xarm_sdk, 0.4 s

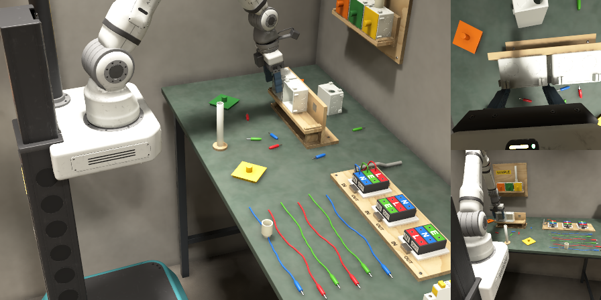R 577 66 115, 19 -1 -98, -5 -100 0, 69. Base. Camera -233 -1553 1015, 31 78 -54, 93 -37 0
arm.set_servo_cartesian([576.6, 65.7, 115.2, 179.9, -11.1, -2.6])
arm.set_gripper_position(530)
base.move(0.0, 0.0, 0.0)

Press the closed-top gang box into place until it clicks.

arm.set_servo_cartesian([555.5, 59.3, 129.5, 179.9, -13.7, -2.6])
arm.set_gripper_position(693)
